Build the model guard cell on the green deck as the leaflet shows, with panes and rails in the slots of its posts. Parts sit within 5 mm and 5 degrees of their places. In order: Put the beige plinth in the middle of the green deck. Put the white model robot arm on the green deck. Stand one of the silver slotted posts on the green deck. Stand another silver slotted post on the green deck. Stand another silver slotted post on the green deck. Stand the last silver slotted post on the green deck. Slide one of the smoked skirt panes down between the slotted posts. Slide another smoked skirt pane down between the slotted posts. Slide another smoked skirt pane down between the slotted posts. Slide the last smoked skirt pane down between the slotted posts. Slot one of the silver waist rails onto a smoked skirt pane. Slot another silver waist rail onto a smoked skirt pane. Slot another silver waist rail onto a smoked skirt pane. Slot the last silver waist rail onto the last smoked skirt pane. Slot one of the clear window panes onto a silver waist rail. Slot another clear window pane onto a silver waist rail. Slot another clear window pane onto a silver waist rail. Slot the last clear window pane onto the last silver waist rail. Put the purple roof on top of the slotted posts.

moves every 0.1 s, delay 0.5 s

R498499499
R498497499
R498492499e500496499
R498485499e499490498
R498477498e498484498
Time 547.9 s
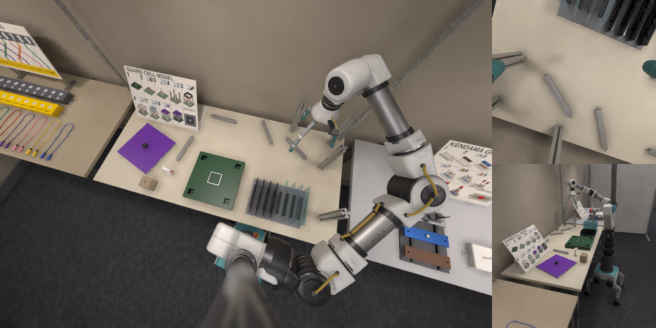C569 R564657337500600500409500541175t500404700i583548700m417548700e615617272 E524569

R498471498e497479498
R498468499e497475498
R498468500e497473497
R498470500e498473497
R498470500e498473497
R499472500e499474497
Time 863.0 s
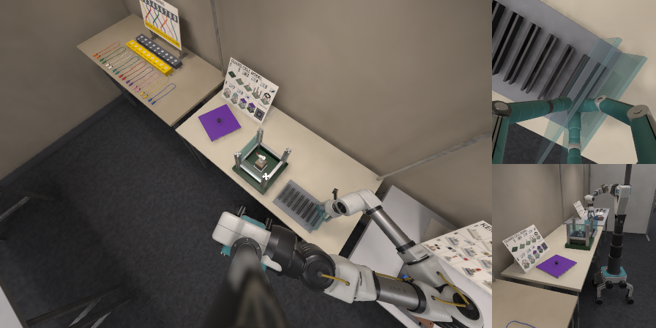C569 R603748272500600500576500435001t500491699i503504699m495504698e642652197 E524569

R473439526
R468442531e508471551
R463447535e505465560
R460450538
R458454540
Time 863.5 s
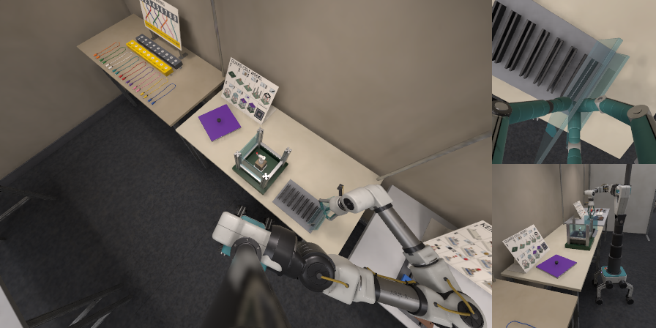C569 R600729276500600501576501435001t500491699i504504699m495504698e642649198 E524569

R457456542
R456457542
R455458542e483465560
R455458542e479465556
R455458542
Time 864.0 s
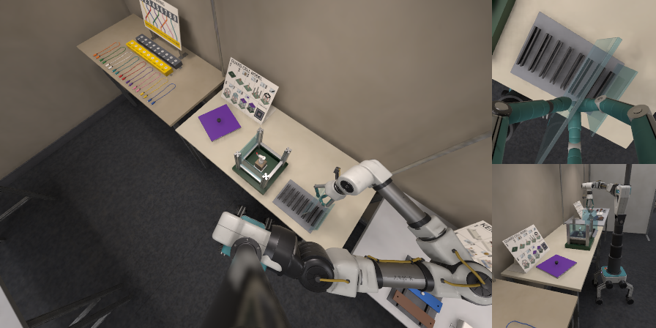C569 R586708289500600500576500435001t500491699i504504699m495504698e644635223 E524569

R455458542
R456459542
R455460543
R454465544e463475546
R452473546e460479547
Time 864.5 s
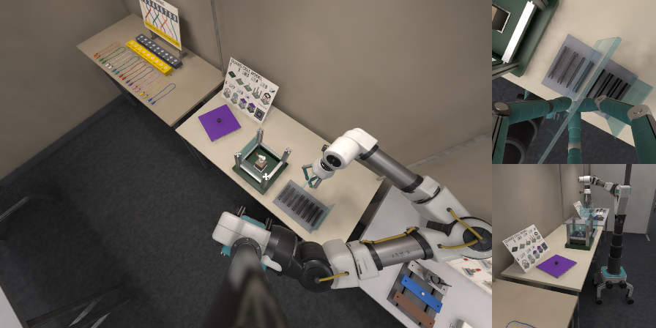C569 R568690307500600499576500435001t500491699i504504699m495504698e637620249 E524569

R456490541e464487542
R464513533
R476527521
R488531510
R495523503
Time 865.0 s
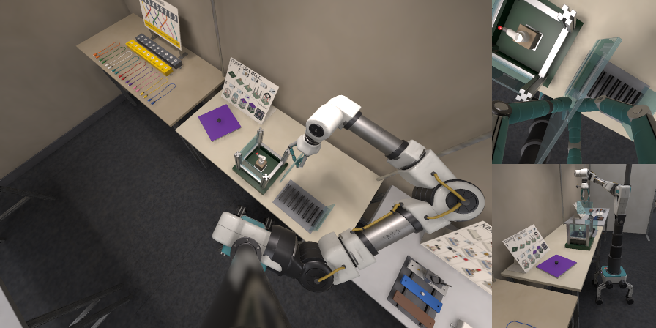C569 R551677325500600499576500435001t500491699i504504699m495504698e623609270 E524569

R498513499
hold
R498501499
hold
hold
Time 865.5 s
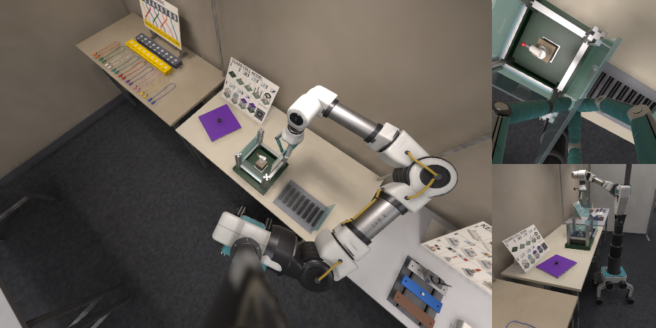C569 R544685332500600499576500435001t500491699i504504699m495504698e616611280 E524569

R497502500
R497504501
R497505501
R497504501i485490493
R498504500
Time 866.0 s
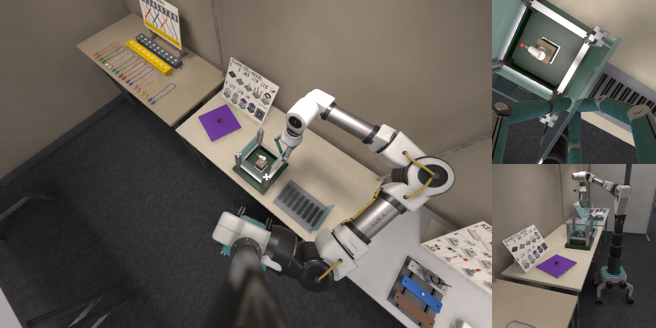C569 R544687332500600500576500435001t500491699i504504699m495504698e616612281 E524569

R498505499
R498507499
R498507499
hold
R498502499500499500500
